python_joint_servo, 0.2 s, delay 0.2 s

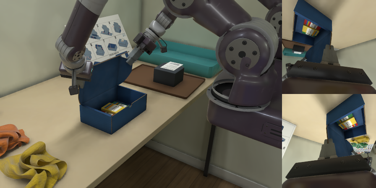R joints 10 48 27 66 -112 -40 50, 618 -147 184, 38 54 -75, -88 46 -12, 2. L joints 8 54 7 88 -99 -34 41, 603 143 183, 42 -50 -76, 84 54 11, 2. Torso joints 868. Base. Camera -90 764 586, 52 -74 -43, -81 -59 4
right.servo_j([0.168, 0.841, 0.474, 1.154, -1.952, -0.702, 0.874])
right.gripper.move(0.002)
left.servo_j([0.144, 0.941, 0.129, 1.538, -1.732, -0.594, 0.709])
left.gripper.move(0.002)
torso.move(0.868)
base.move(0.000, 0.000, 0.000)

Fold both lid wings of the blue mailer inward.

right.servo_j([0.109, 0.643, 0.688, 1.266, -1.513, -0.510, 0.725])
right.gripper.move(0.000)
left.servo_j([0.066, 0.781, 0.316, 1.643, -1.137, -0.474, 0.428])
left.gripper.move(0.000)
